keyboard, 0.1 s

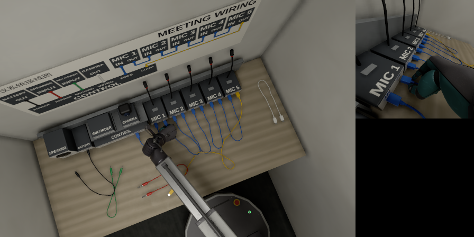R -64 1375 210, -17 91 37, 93 3 36, 1, tips 15 35 122, 15 65 123, 7 36 87, -8 32 79, -18 32 70. Base. Camera 1404, 0 98 18, 100 0 0

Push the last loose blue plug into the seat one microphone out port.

> x1
